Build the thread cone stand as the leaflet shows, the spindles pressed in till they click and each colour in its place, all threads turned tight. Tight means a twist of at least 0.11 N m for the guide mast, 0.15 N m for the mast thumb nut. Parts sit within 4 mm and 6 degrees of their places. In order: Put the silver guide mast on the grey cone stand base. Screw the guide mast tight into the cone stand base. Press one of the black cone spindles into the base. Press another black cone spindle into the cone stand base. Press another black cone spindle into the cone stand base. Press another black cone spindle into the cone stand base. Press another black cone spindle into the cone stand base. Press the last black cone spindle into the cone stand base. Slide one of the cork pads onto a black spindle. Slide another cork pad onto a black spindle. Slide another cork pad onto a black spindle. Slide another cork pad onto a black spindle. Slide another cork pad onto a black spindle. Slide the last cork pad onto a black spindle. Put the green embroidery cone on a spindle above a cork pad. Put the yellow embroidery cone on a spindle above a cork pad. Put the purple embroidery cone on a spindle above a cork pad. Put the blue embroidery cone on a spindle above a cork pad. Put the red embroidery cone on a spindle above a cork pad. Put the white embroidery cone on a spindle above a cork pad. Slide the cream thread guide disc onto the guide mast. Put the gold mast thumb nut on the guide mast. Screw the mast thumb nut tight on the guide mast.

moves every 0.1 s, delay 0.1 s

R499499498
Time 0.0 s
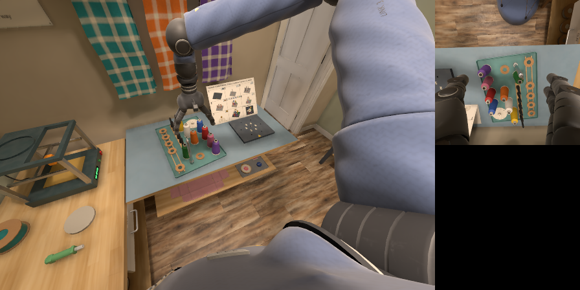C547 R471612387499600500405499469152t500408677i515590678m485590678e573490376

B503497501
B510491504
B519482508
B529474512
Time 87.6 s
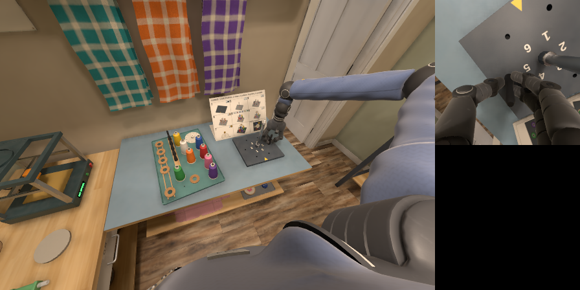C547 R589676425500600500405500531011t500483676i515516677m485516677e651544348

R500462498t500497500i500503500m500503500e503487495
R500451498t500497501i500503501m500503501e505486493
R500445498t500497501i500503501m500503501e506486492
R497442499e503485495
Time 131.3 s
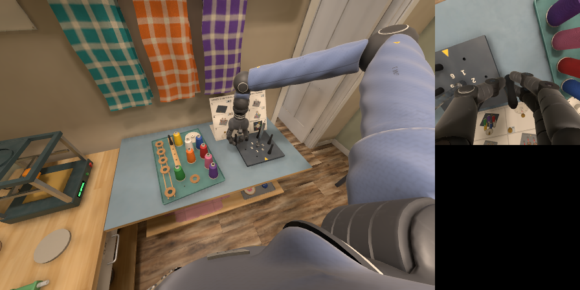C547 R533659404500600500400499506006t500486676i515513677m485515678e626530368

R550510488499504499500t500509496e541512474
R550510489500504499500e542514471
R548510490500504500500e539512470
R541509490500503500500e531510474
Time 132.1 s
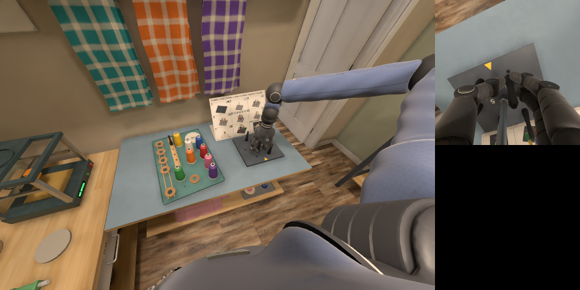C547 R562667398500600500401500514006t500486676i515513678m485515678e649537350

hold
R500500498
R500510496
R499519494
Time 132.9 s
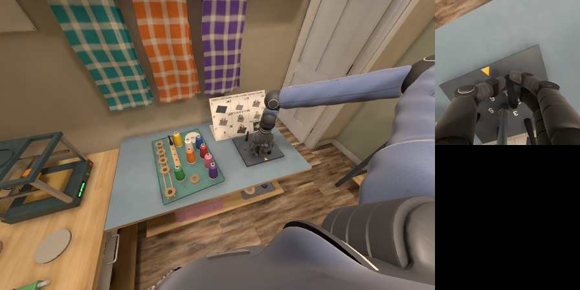C547 R562676396500600500401500514006t500486676i515513678m485515678e648543352

R501512498
R500511499
R500510498t500511496i500494498m500491497
R500508498t500515494i500490496m500490496
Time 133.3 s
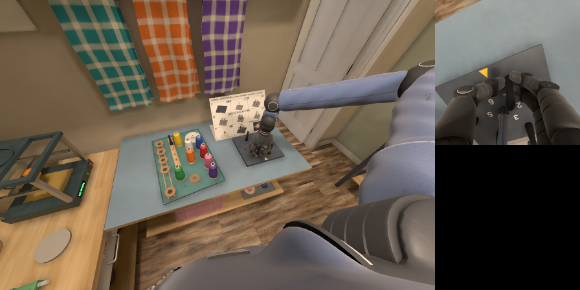C547 R563678397500600500401500514006t500485675i515512677m485514677e649545353

R500502498t500518492i500488495m500487495
R500496498
R500495498t500518492i500487495m500486495
hold
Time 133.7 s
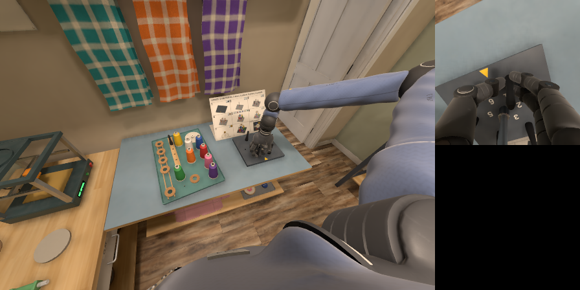C547 R563677396500600500401500514005t500486675i515513677m485515677e649544351

Rt500517493i500487495m500486495
Rt500516493i500488495m500487495
Rt500512495i500491496m500490496
Rt500504498i500497499m500497499
R499495498t500499500i500501500m500501500
R499494498t500498500i500502500m500502500
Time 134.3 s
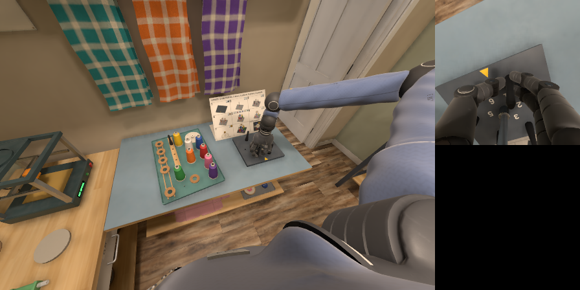C547 R563677396500600500401500514007t500485676i515514678m485516678e649544351

R500491499t500497500i500503500m500503500
R500477499t500496500i500504500m500504500
R499462499t500495500i500506500m500504500
R495451500t500496500e506483493
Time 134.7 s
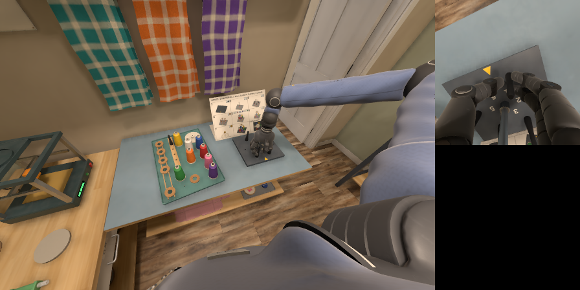C547 R563668396500600500401500514016t500480676i515518678m485520678e651542349

R489447500m500501500e499481499
R476451503500502499500e489479509
R464460507500504499500t500498500i500502500m500501500e476478520
R453473508499506499500e464476529
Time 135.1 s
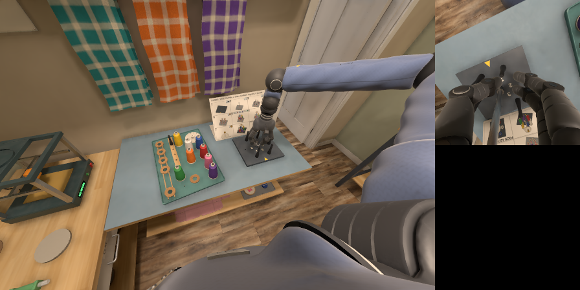C547 R554648398500600501401500517021t500478676i515521678m485521678e646532352

R447483509499509500500e456474532
R445492510500510500500e453480532
R446497510500510500500e455491530
R446500508500510500500e454498529
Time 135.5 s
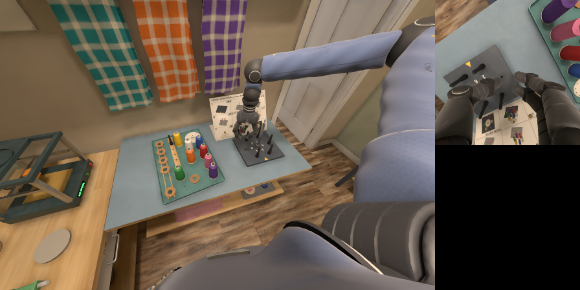C547 R531644402501600500405501531023t500476676i515522678m485522678e626523366

R445501509500510501500e453501527
R445501509501510501500e454501524
R445501509501510501500e453502522
R444501509501510501500e451505521
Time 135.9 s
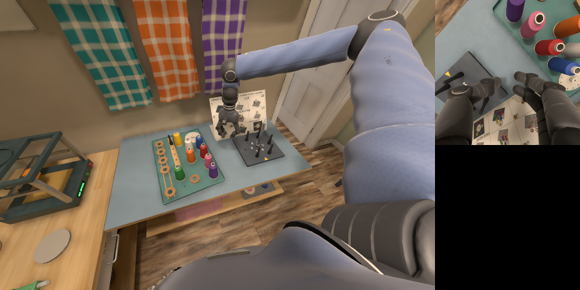C547 R507645407500600500411500545023t500476676i515522678m485522678e604522378

R445502509500510500500e451506519
R445501509501510501500e452505516
R446501509501510501500e452507514
R445501509501510501500e449505512
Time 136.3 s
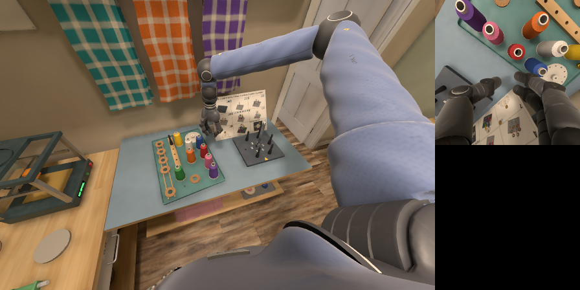C547 R484647412500600499419501558023t500476676i515522678m485522678e582524385

R445502509501510500500e444493508
R445502509501510500500e443495506
R445500509501510501500e447504505
R446501509501510501500e449508503
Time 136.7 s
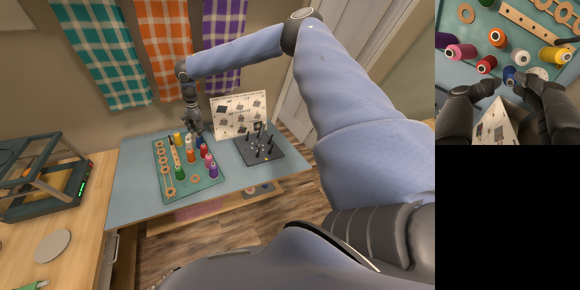C547 R457648417500600499430501571023t500476676i515522678m485522678e557523388

R446501509501510501500
R445501509501510501500
R445502509501510500500
R446507509501510500500e443516495
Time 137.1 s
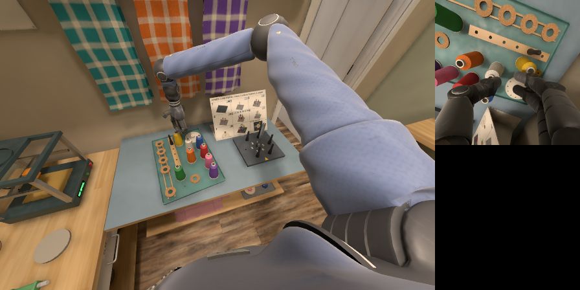C547 R436649421500600499440501580023t500476676i515522678m485522678e534527388

R448511508501509501500e445518493
R462516506
R477519503
R491512502502500500500
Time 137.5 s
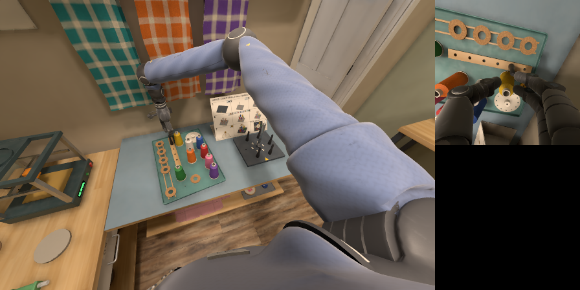C547 R420657425500600499447501585023t500476676i515522678m485522678e516535386

R498504499
hold
hold
R498513499
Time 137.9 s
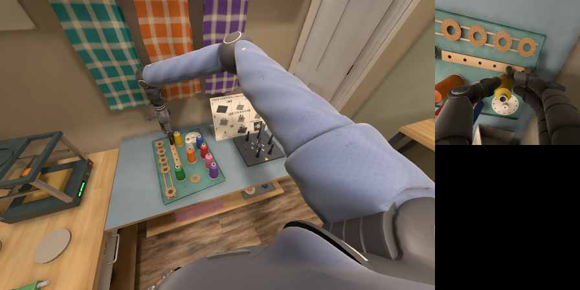C547 R419658425500600500447500585023t500476676i515522678m485522678e515535386

R498529499
R498538498e492527500
R499537498e491524499
R500530498
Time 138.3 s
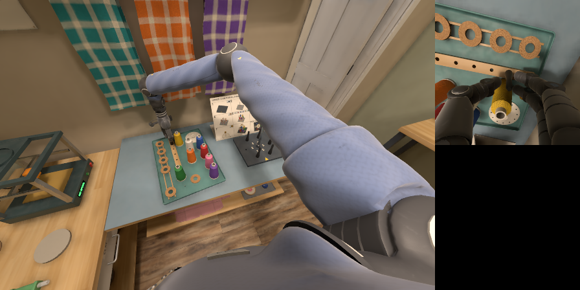C547 R419673424500600500447500585023t500476676i515522678m485522678e512545385

R500521499
R500510499
hold
hold
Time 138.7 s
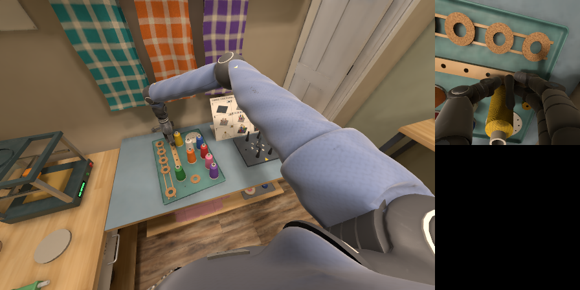C547 R419679424500600500447500585023t500476676i515522678m485522678e511549385

Rt500503500i500497500m500496500
Rt500504500i500496500m500495500
Ri500496500m500495500
Rt500504500i500496500m500495500
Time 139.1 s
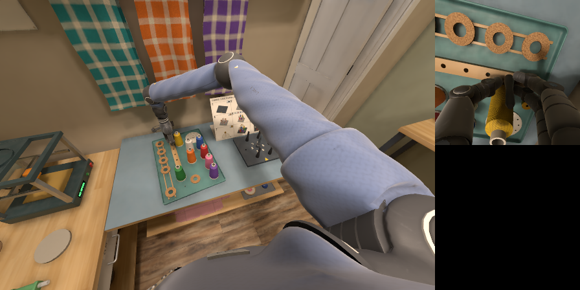C547 R419679425500600500447500585015t500480676i515519678m485517678e511549385

Rt500504500i500496500m500496500
Rt500504500i500496500
Rt500503499i500498499m500497499
Rt500508496i500495497m500492496
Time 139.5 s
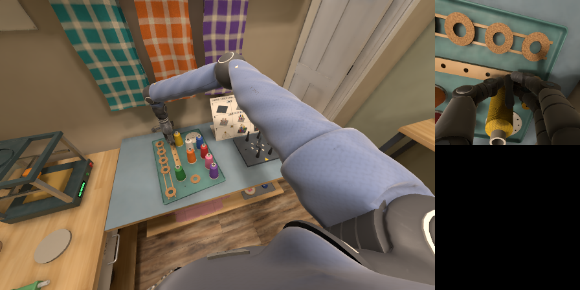C547 R419679425500600500447500585010t500483676i515515678m485516678e511549385

R499496498t500508496i500495497m500491496
R499480498t500508496i500495498
R500462498t500511495i500494498m500489496
R502449498t500514494i500491497m500486494e506472500
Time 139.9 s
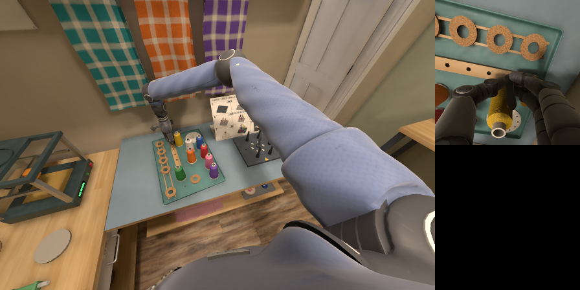C547 R419671424500600501447499585006t500485675i515513676m485515678e514544386

R504446497t500515493i500491497m500485494e508468499
R514447497t500518492i500490496m500483493e515467500
R526454496t500520490i500488495m500481491e528473503
R540467496499501500500m500480491e540479505
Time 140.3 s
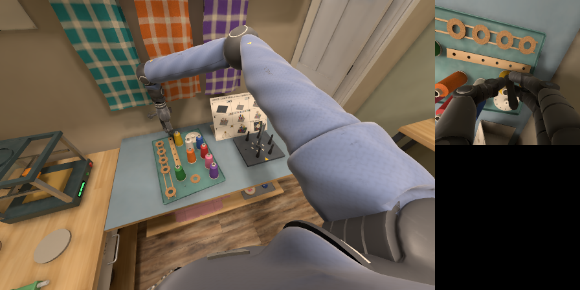C547 R425649424500600501447499585004t500486675i515512676m485514677e523529387

R549480495499502500500t500520490i500487495m500479491
R554491494499503499500
R555498493499503499500
R555504493499502499500t500519491i500488495m500480491e552500502
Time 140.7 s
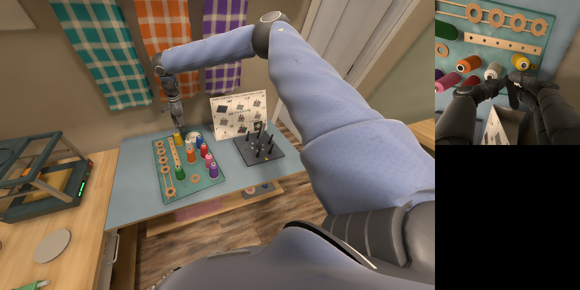C547 R447643422499600501450499587004t500486675i515511676m485514677e547524389

R555505493499502499500t500517493i500490496m500482493e550501500
R554505493499502499500t500517492e549505499
R555505494499503500500t500516493i500491497m500483493e550506497
R554505494499503500500t500513494i500493497m500485493e550503494
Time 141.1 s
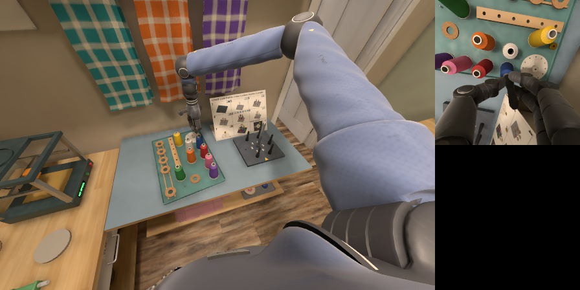C547 R472647419499600500453499588004t500486675i515511676m485514678e570525388

R555505494t500510496i500496498m500487495e549504492
R555505493500502499500t500509496m500488495e549505490
R554505493500503499500e549505488
R555505493499503499500t500509496i500496499e549505486
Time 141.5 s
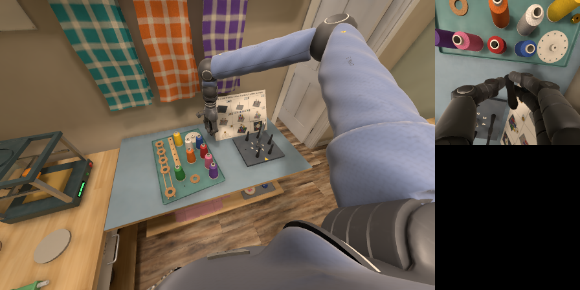C547 R495649417499600501457499590005t500485675i515511676m485514678e592525383

R555505494499502499500e547507485
R554505494500502500500e546508483
R554505493500502500500e547507480
R555506493500503499500e545509479
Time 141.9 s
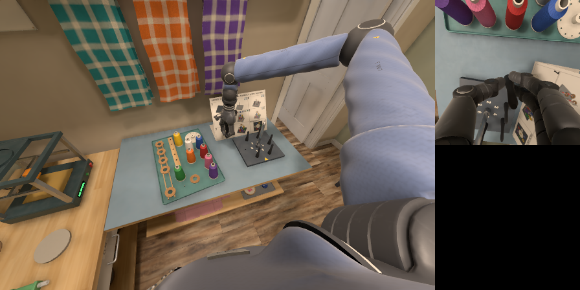C547 R520652414499600500459499591005t500485675i515512676m485514678e613528374

R553509493499503499500e544511478
R551515494e539513479
R547522495500501499500i500497499e535514480
R533525496e523514487
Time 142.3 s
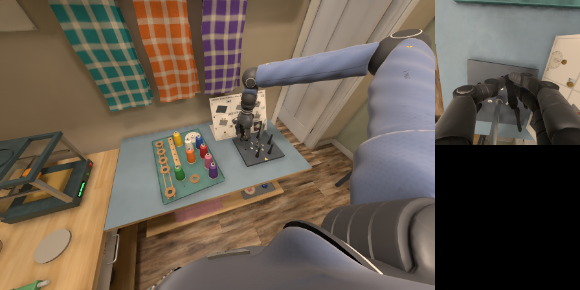C547 R542659412500600500462500593005t500485675i515512676m485514678e630533365

R518525497
R506515498
hold
Rt500509497
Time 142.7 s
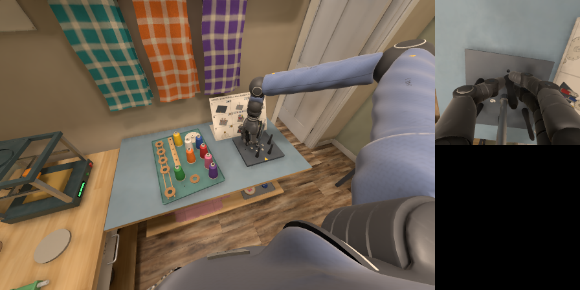C547 R547666411500600500462500593005t500485675i515512676m485514678e633536364

hold
R499500499
R497510498m500489495
R494520497t500508496i500498499
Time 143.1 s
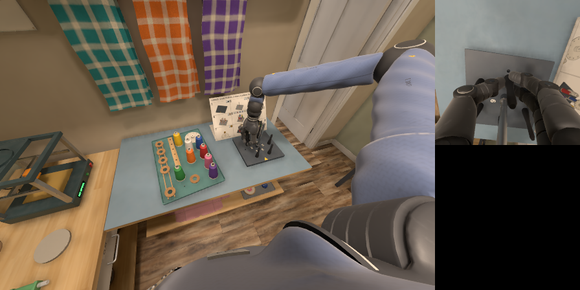C547 R546668411500600500462500593005t500485676i515512676m485514678e632537365

R495519498t500508497m500489496
R498514498
R500510498e500505501
R500511497t500509496i500497499m500488495e500505501
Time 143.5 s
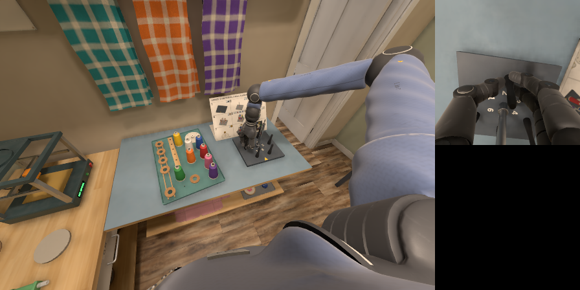C547 R546676411500600500462501593006t500485676i515512676m485514678e631541366

R499511498e500507501
R500512498t500509497e500507501
R500510498t500512495i500496499m500487495
R500508498t500517493i500490497m500485495
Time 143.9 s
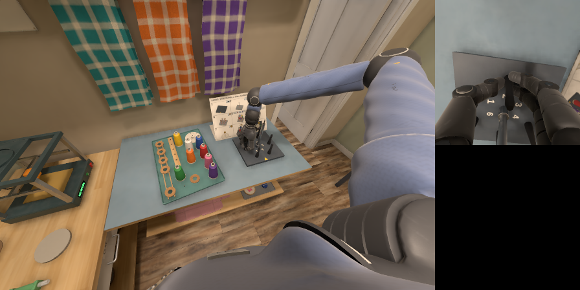C547 R545678412500600501463499593005t500484675i515511676m485514677e630542368

R500502498t500521491i500487495m500482494
R500496498t500521490m500482493
R500496498
R499496498t500519491i500488494m500483493
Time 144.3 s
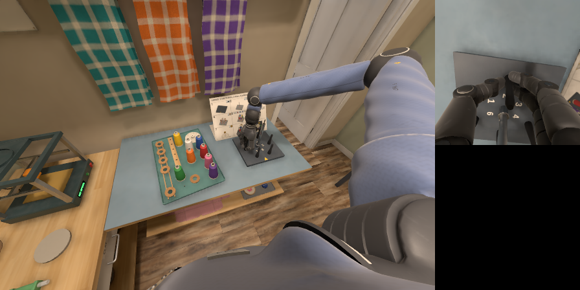C547 R546678410500600500462500593005t500485675i515511677m485514678e631541366

Rt500517492i500489495m500484494
Rt500516493i500490495m500485494
Rt500512495i500493497m500489496
R499496499t500504499i500498499m500496499
R499495499t500499500i500501500m500501500
R499494499t500498500i500502500m500502500
